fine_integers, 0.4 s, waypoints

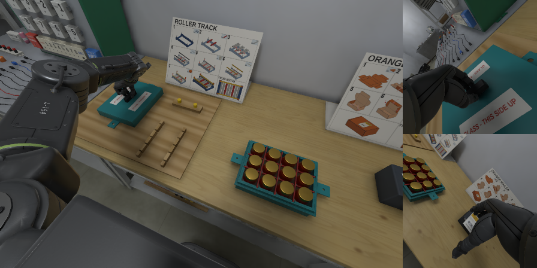R 356 -422 243, 0 0 -100, 97 25 0, 81, tips 13 -10 103, 18 89 104, 3 90 105, -11 90 102, -24 88 86. L 574 569 61, 0 0 -100, -1 -100 0, 9, tips 13 -27 104, 20 -49 105, 5 -49 105, -8 -34 53, -17 -33 48. Base. Head 23 52. Camera 122 29 585, 56 24 -79, 39 -92 0
35635,-42190,24308,19168,24875,-1,8060,1254,-1036,10329,1774,8900,10427,332,8963,10528,-1054,8991,10218,-2367,8784,8576,57444,56878,6057,31412,-210,16,900,1327,-2742,10394,1976,-4906,10485,511,-4898,10518,-834,-3384,5292,-1748,-3278,4785,0,0,0,3990,9090

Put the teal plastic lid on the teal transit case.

35630,-42183,24316,19170,24874,11,8060,1252,-1034,10330,1776,8898,10428,330,8961,10529,-1056,8989,10218,-2368,8783,8577,57457,56939,10263,31405,-196,17,0,2205,-7509,6513,1375,-2103,8887,308,-2202,8531,-836,-3388,5133,-1739,-3314,4527,2,9,-1,3992,9090
